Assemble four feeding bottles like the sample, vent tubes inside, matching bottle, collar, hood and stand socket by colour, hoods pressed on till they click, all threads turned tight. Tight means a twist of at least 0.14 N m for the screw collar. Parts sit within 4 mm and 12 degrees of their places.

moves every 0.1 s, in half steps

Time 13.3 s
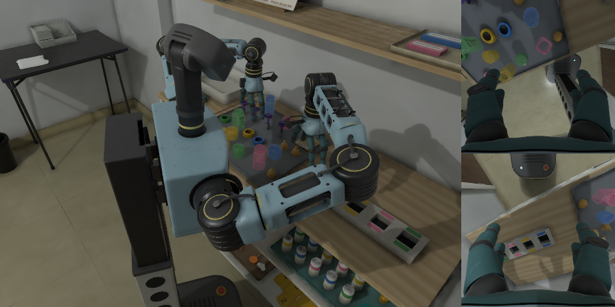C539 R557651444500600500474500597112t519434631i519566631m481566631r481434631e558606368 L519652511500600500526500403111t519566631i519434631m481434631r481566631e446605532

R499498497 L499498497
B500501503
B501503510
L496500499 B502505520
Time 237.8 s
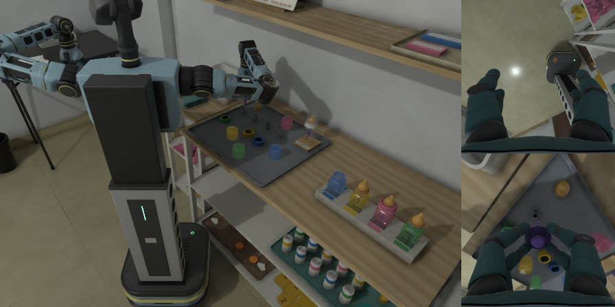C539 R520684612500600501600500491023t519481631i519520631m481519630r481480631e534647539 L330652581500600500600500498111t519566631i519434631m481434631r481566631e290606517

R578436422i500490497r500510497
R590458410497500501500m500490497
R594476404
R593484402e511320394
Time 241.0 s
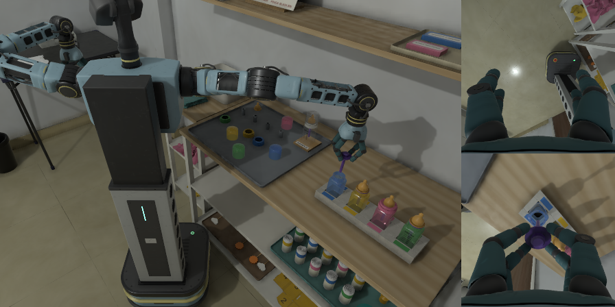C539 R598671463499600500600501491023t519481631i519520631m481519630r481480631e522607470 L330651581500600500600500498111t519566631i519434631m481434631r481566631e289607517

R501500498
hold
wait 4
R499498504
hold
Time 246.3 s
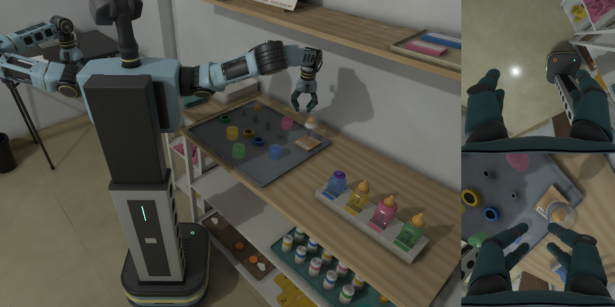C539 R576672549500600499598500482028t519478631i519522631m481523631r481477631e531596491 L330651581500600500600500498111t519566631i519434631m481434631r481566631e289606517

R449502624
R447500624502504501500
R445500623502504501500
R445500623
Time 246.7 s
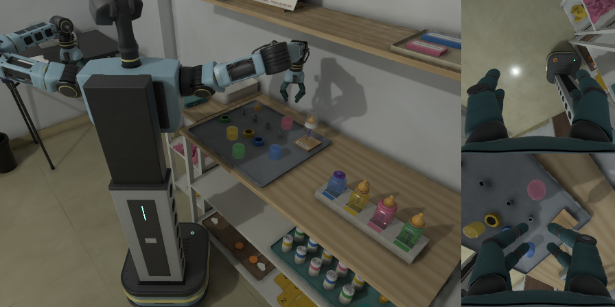C539 R567672571500600499598500480028t519478631i519522631m481523631r481477631e536601503 L330651581500600500600500498111t519566631i519434631m481434631r481566631e289606517

R444502621
R445502610503502499500
R449502599
R456502591503504499500e504682592
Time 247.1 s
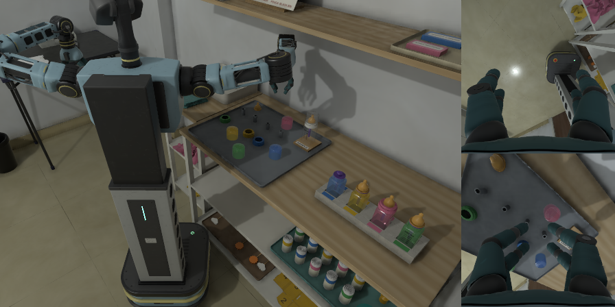C539 R558672591500600499598499479028t519478631i519522631m481523631r481477631e541616517 L330652581500600500600500498111t519566631i519434631m481434631r481566631e289606517

R452502596502506501500
R443502610502506501500e458630636
R431500621500504500500e444568640 Le503494499
R429506622501502498500
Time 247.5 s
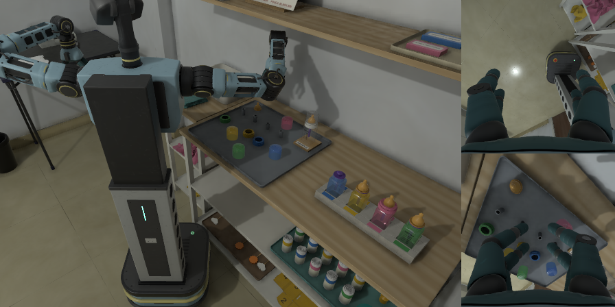C539 R550673608499600500597501475028t519478631i519522631m481523631r481477631e536641537 L330651581500600500600500498111t519566631i519434631m481434631r481566631e289607517

R431522614501502496500
R443548599501502496500
R456580576
R473606550503502499500
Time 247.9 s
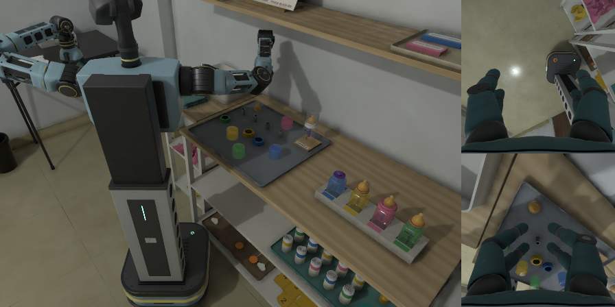C539 R539681627499600499596501474028t519478631i519522631m481523631r481477631e526645554 L330652581500600500600500498111t519566631i519434631m481434631r481566631e290606517

R488620525503504499500
R497618510
R500600500
R501572498503502497500
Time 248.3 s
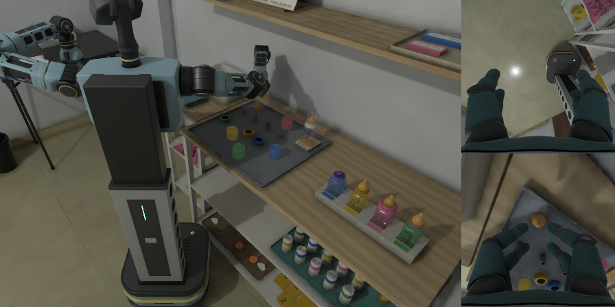C539 R537700630499600499596501472028t519478631i519522631m481523631r481477631e522651556 L330651581500600500600500498111t519566631i519434631m481434631r481566631e290606517

R501538496
hold
hold
hold
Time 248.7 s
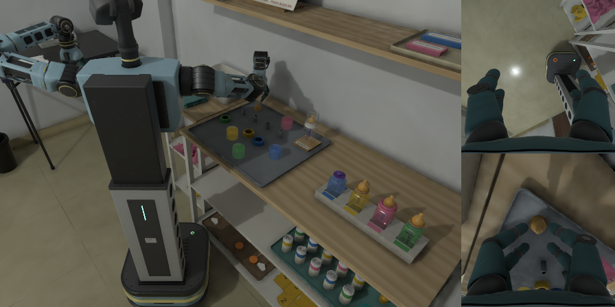C539 R538705630500600500596500471028t519478631i519522631m481523631r481477631e522653555 L330651581500600500600500498111t519566631i519434631m481434631r481566631e290606517

hold
hold
R499498496
hold
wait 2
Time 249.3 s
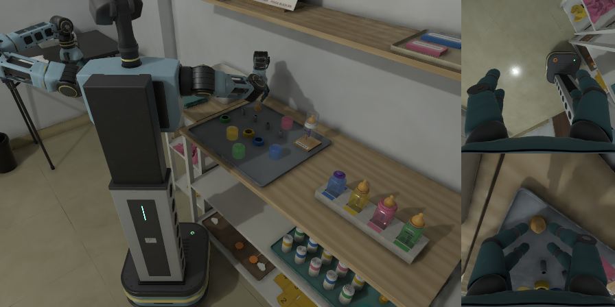C539 R538705630500600500596500471028t519478631i519522631m481523631r481477631e522653554 L330652581500600500600500498111t519566631i519434631m481434631r481566631e290606517

R501512496
R499526496499500502500
R499544496
R499554496
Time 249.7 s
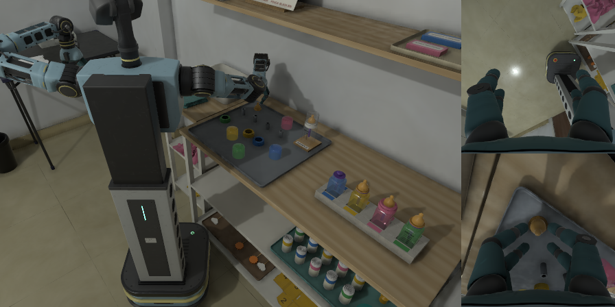C539 R538709629500600500596500471028t519478631i519522631m481523631r481477631e521654554 L330652581500600500600500498111t519566631i519434631m481434631r481566631e290606517

R499554497
R499546497
R501530498
R501516498
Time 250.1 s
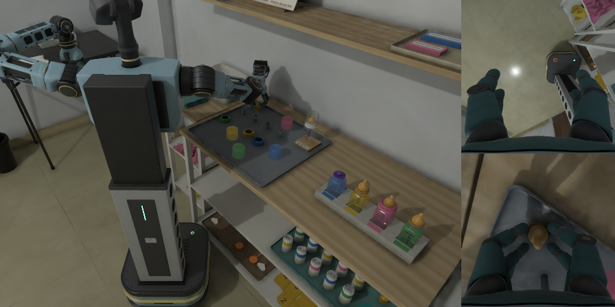C539 R538718629499600500596501471028t519478631i519522631m481523631r481477631e519656555 L330652581500600500600500498111t519566631i519434631m481434631r481566631e290606517

R499506497
hold
hold
R501498498t500505500i500495500m500495500r500505500
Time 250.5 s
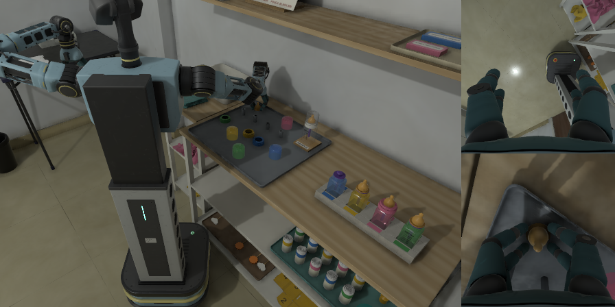C539 R538719629500600500596500471028t519478631i519522631m481523631r481477631e519657555 L330651581500600500600500498111t519566631i519434631m481434631r481566631e290606517

Rm500491500r500509500
Rt500505500m500496500r500504500
Rt500505500i500495500m500496500r500504500
Rt500501500i500499500m500499500r500501500
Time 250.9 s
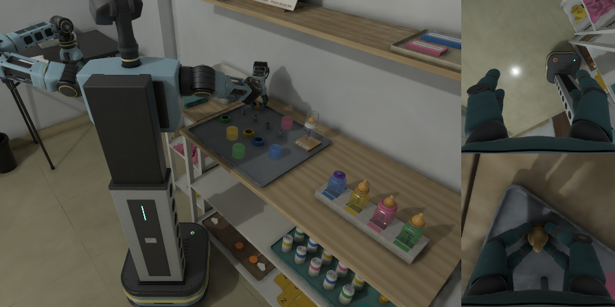C539 R538718629500600500596500471016t519484631i519516631m481516631r481483631e519657555 L330652581500600500600500498111t519566631i519434631m481434631r481566631e290606517

Rt500504498i500494498m500493498r500506498
Rt500502500i500498500m500497500r500503500
Rt500503499i500496499m500497499r500503499
Rt500505499i500493498m500494498r500505498
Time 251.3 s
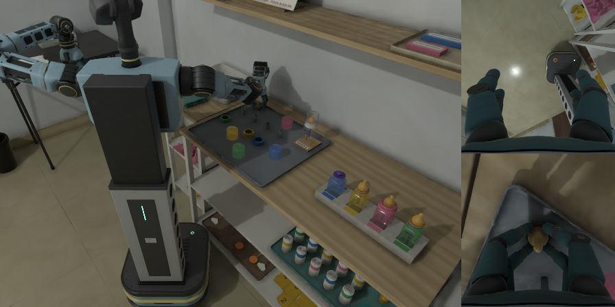C539 R538718629500600500596500471013t519486631i519514631m481514630r481486630e519657555 L330652581500600500600500498111t519566631i519434631m481434631r481566631e290606517

hold
Rm500494498r500506498
Rt500502499i500497499m500497499r500503499
hold
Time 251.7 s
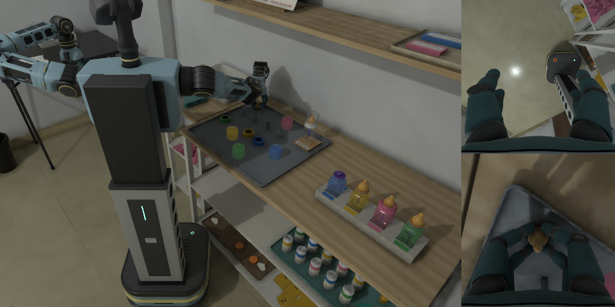C539 R538718629500600500596500471008t519488630i519512630m481512630r481488629e519657555 L330652581500600500600500498111t519566631i519434631m481434631r481566631e290606517

hold
R499472497r500502500
R499444497
R501408498t500502500e522470497
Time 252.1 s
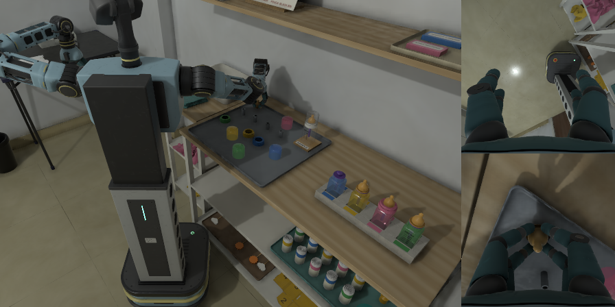C539 R537713629500600500596500471008t519488630i519512630m481512630r481487630e520656555 L330652581500600500600500498111t519566631i519434631m481434631r481566631e290606517

R501386498i500497499m500497499r500503499
R501370498t500503500i500496499m500496499r500504499
R499364496t500504499i500495498m500495498r500505498
R504364489i500494498m500494498r500506498
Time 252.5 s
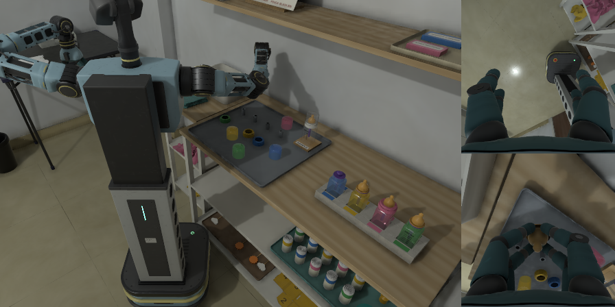C539 R538691629500600501596500471006t519489630i519511630m481512630r481488630e524649554 L330651581500600500600500498111t519566631i519434631m481434631r481566631e290606517

R510368476i500495499m500496499r500504499
R527386450t500502500i500497500m500497500r500502500e533458475
R542408421t500501500i500499500m500499500r500501500e550462443
R557442396t500499500e566456408
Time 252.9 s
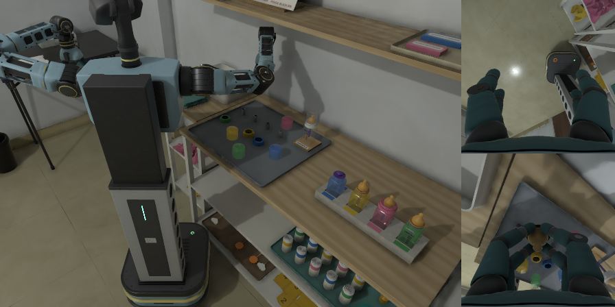C539 R541674623500600501596500471006t519489631i519511630m481511630r481488630e529643550 L330652581500600500600500498111t519566631i519434631m481434631r481566631e290606517

R564470382t500501500i500499500m500499500r500501500e567452385
R565488376t500499500i500500499e560440374
R564496374i500501500m500499500
R562498375m500499500r500501500
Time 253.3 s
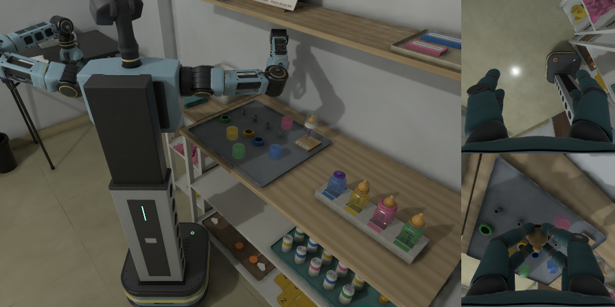C539 R554671600500600501596500471008t519488631i519512630m481512631r481488631e540633529 L330651581500600500600500498111t519566631i519434631m481434631r481566631e290606517

R560498374m500501500
R558498374r500501500
R558498372r500500499
R557500371m500499500
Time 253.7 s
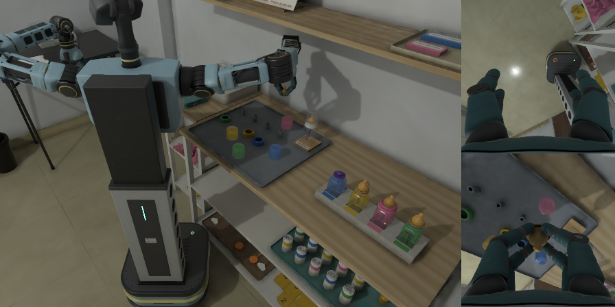C539 R563671579500600500596500471008t519488631i519512630m481513631r481488631e540611508 L330651581500600500600500498111t519566631i519434631m481434631r481566631e290606517

R557500371m500499500
R555500371
R553500370t500501500
R549500369r500500501
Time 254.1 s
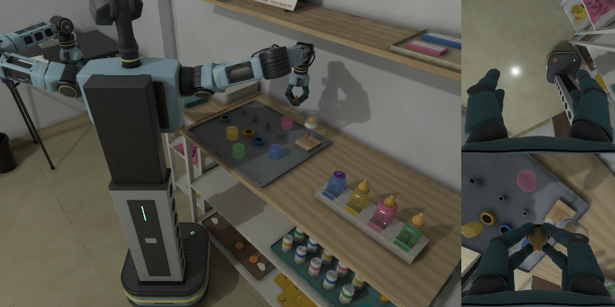C539 R573671557499600501596501471008t519488631i519512630m481512631r481487630e534601495 L330651581500600500600500498111t519566631i519434631m481434631r481566631e290606517

R547500368
R545498369
R543498369
R541500368
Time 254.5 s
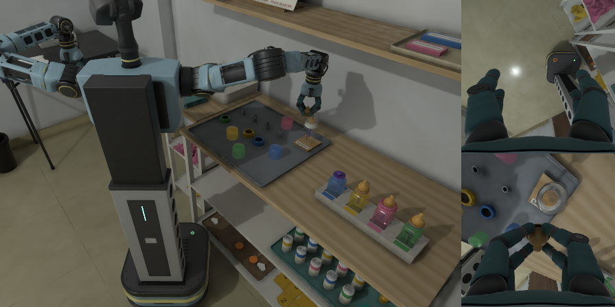C539 R581671535499600501596501471008t519488631i519512630m481512631r481487631e528598484 L330651581500600500600500498111t519566631i519434631m481434631r481566631e290606517

R539500368
R537500367
R535500366
R533502368
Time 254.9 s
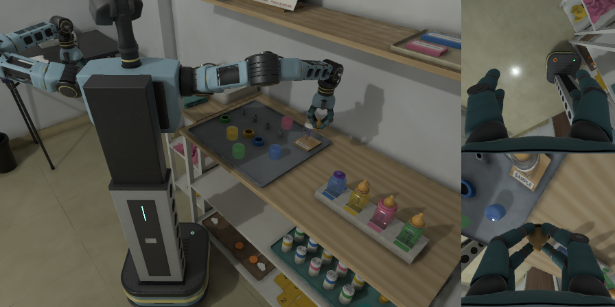C539 R587671512499600501596501471008t519488631i519512630m481512631r481487631e523599475 L330651581500600500600500498111t519566631i519434631m481434631r481566631e290606517

R531502367
R531500367
R529500366e490514480
R529502366
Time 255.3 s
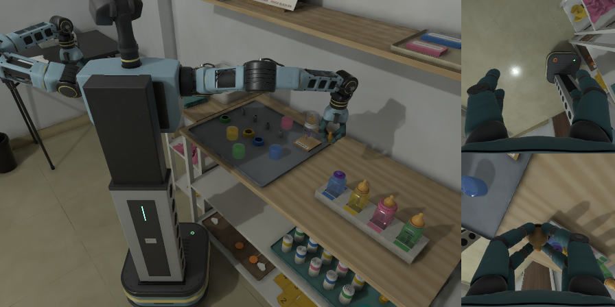C539 R592672489499600501596501471008t519488631i519512630m481512631r481487631e520602470 L330651581500600500600500498111t519566631i519434631m481434631r481566631e290606517

R528506368
R526518374
R523532385
R517544415
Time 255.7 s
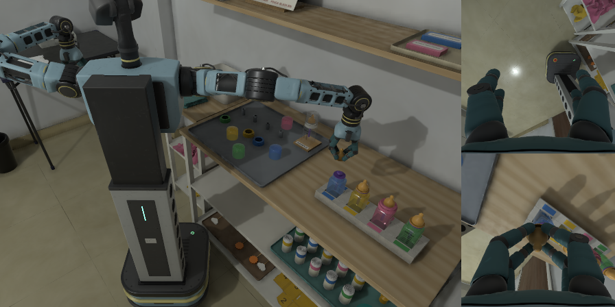C539 R596676467499600501596501471008t519488631i519512630m481512631r481487631e521608468 L330651581500600500600500498111t519566631i519434631m481434631r481566631e290606517

R510546449
R505532478
R502516494
hold
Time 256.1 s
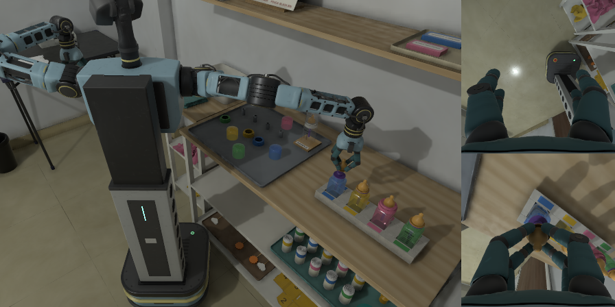C539 R598681462499600500596501471008t519488631i519512630m481512631r481487631e523613468 L330651581500600500600500498111t519566631i519434631m481434631r481566631e290606517

hold
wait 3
R499498502
R499500504
hold
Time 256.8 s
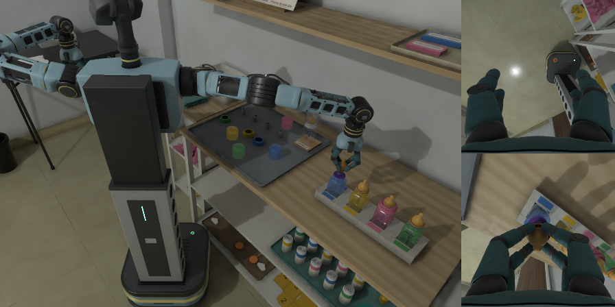C539 R598681463499600500596501471008t519488631i519512630m481512631r481487631e523613468 L330651581500600500600500498111t519566631i519434631m481434631r481566631e290606517

hold
hold
R497510501
R497524501
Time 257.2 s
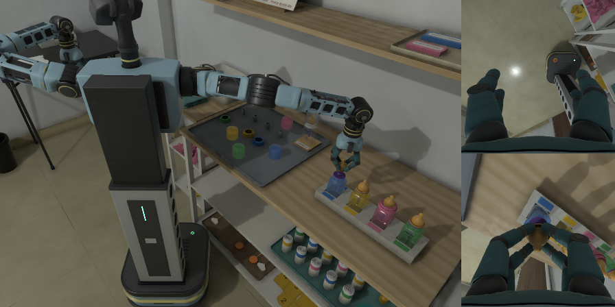C539 R597682463500600500596501471008t519488631i519512630m481512631r481487631e523613468 L330651581500600500600500498111t519566631i519434631m481434631r481566631e290606517

R497534501
R498538499
R498534499
R500528500
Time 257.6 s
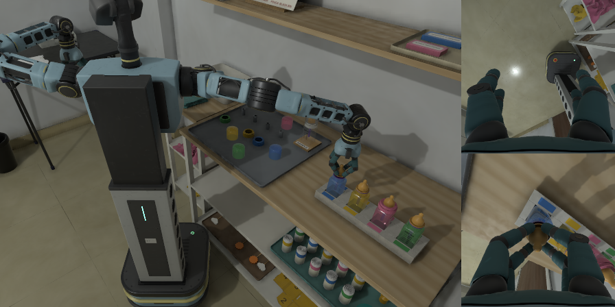C539 R597688463499600500596501471008t519488631i519512630m481512631r481487631e523616468 L330651581500600500600500498111t519566631i519434631m481434631r481566631e290606517

R500516500
hold
R498504499
Ri500499500
hold
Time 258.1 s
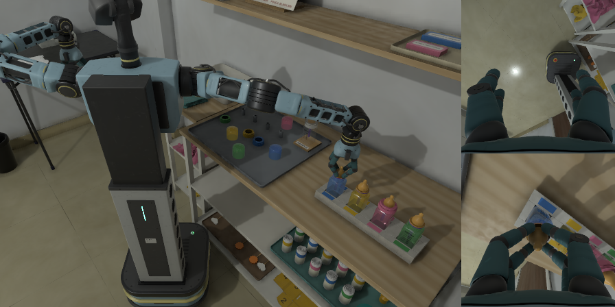C539 R597689463500600500596500471008t519488631i519512631m481512631r481487631e524617468 L330652581500600500600500498111t519566631i519434631m481434631r481566631e290606517

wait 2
Rt500498500i500502500m500502500r500498500
Rt500493500i500507500m500507500r500494500
Rt499490500i500510500m500510500r500491500
Rt499490501i500510501m500510501r500490501
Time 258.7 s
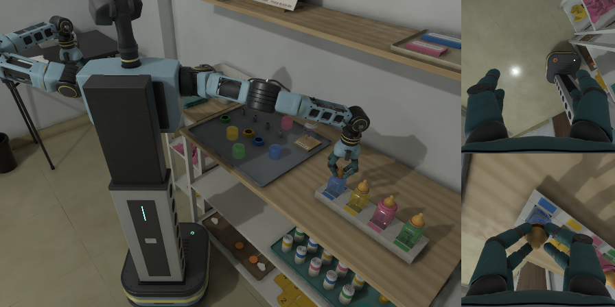C539 R597690463500600500596500471021t519482630i519519631m481519631r481483630e524617468 L330651581500600500600500498111t519566631i519434631m481434631r481566631e290606517

Rt499491501r500491501
Rt500493501i500503500m500502500r500492501
Ri500501500
Rr500494501
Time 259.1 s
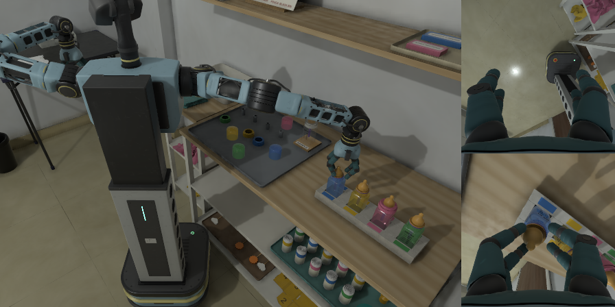C539 R597690463499600500596501471032t518475631i519523631m481522631r481478630e524617468 L330651581500600500600500498111t519566631i519434631m481434631r481566631e290606517

Rt500501500
Rt500503500
hold
Ri500498500m500499500r500497501
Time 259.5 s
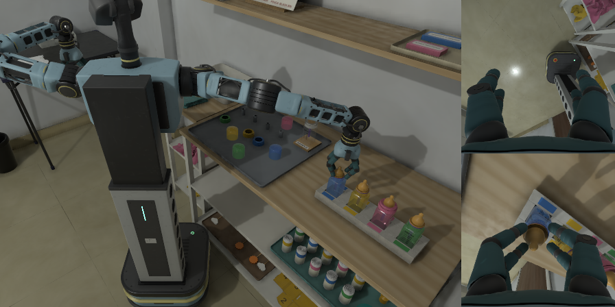C539 R597690463499600500596501471030t518477631i519523631m481522631r481475631e524617468 L330651581500600500600500498111t519566631i519434631m481434631r481566631e290606517

Rt500504499i500493499m500494499r500507499
Rt500501500i500499500m500501500r500503500
R497494501i500502500
R497476501t500498500
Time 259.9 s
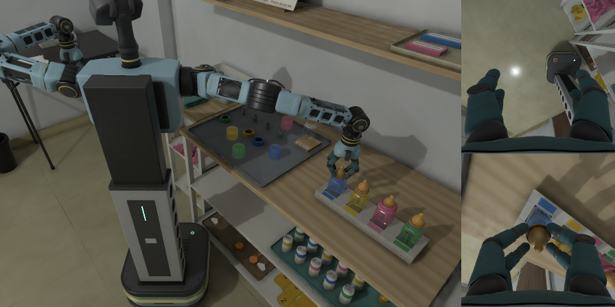C539 R597690463499600500596501471027t518478631i519521631m481522631r481478631e524617468 L330651581500600500600500498111t519566631i519434631m481434631r481566631e290606517

R499452502t500494500i500507500m500506500r500495500
R498422512501494498500t500486500i500514500m500514500r500486500
R494404532500486500500i500513500e484444503
R485420567500476500500e482442503
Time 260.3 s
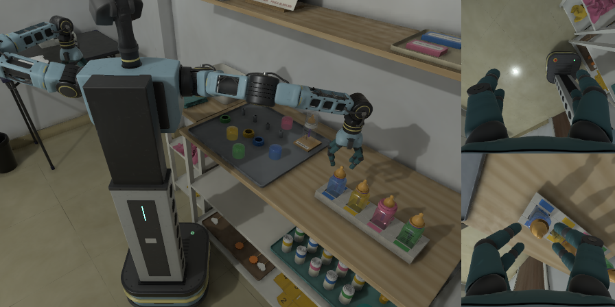C539 R597677466500600500597500475051t518466631i519533631m481533631r481467631e522611468 L330651581500600500600500498111t519566631i519434631m481434631r481566631e290606517

R477452602500470500500e486450504
R472490625500466500500e490464505
R469512633500466500500
R462526635502466501500
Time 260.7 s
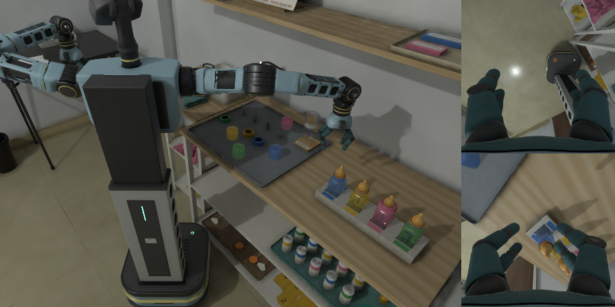C539 R593675486501600499600499494055t518464631i519536631m481536631r481464631e520604469 L330651581500600500600500498111t519566631i519434631m481434631r481566631e290606517

R457530633502466501500
R450532629502466501500
R442532626502464501500
R434532619502464501500
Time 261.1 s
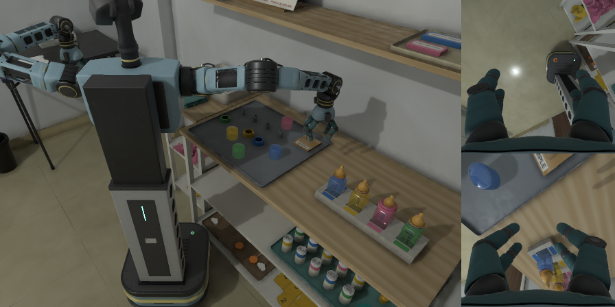C539 R584680508501600499599499515055t518464631i519536631m481536631r481464631e521602471 L330651581500600500600500498111t519566631i519434631m481434631r481566631e290606517

R425532614502466501500
R417532608501466503500
R408532603501466503500
R400532594501466503500
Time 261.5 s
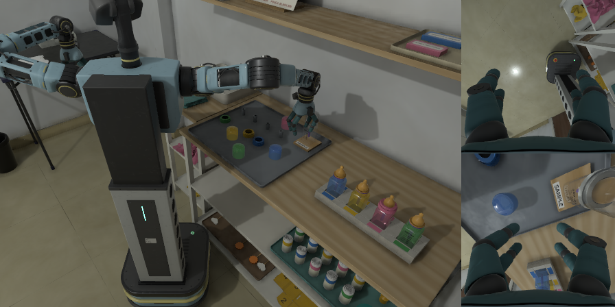C539 R570686527500600499594500535055t518464631i519536631m481536631r481464631e523601474 L330651581500600500600500498111t519566631i519434631m481434631r481566631e290606517

R394532587502466501500
R388532579502466501500
R385532574502464501500
R384538567501464503500
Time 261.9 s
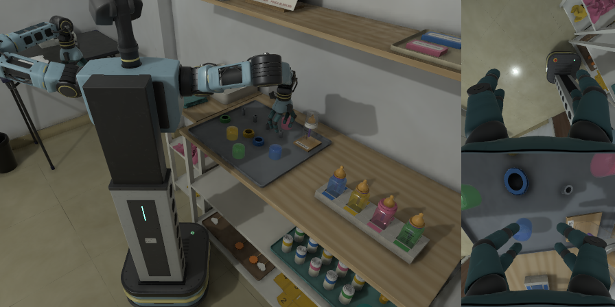C539 R552691541501600499585500553055t518464631i519536631m481536631r481464631e526600478 L330651581500600500600500498111t519566631i519434631m481434631r481566631e290606517

R387548562501466503500
R399568551501466503500e539528548
R417582542502466501500
R443584528502466501500
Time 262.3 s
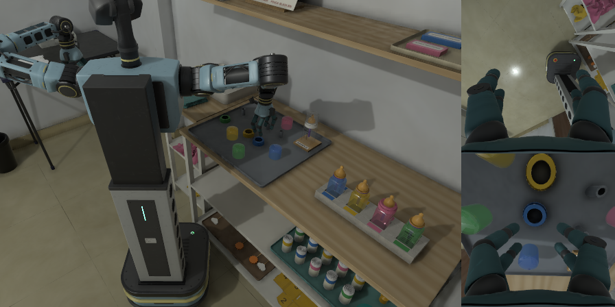C539 R535703550501600499572500569055t518464631i519536631m481536631r481464631e532604486 L330652581500600500600500498111t519566631i519434631m481434631r481566631e290606517

R466572514502468501500
R486546504501478503500
R494522498
R499504497502496501500
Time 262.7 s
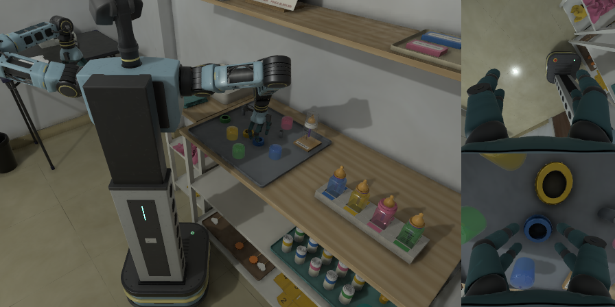C539 R532711551500600500563500578055t518464631i519536631m481536631r481464631e536608492 L330651581500600500600500498111t519566631i519434631m481434631r481566631e290606517

hold
hold
R500512500
R500528500
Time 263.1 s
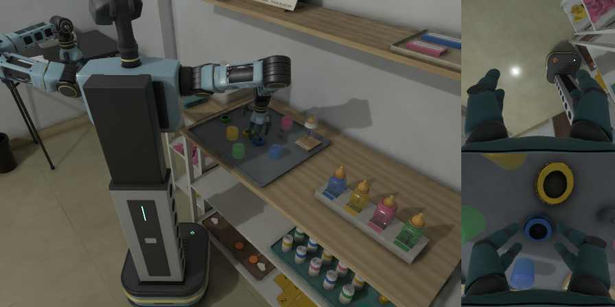C539 R532712551500600500563500578055t518464631i519536631m481536631r481464631e536608492 L330652581500600500600500498111t519566631i519434631m481434631r481566631e290606517

R501538498
R501540498
R501530498
R501518498
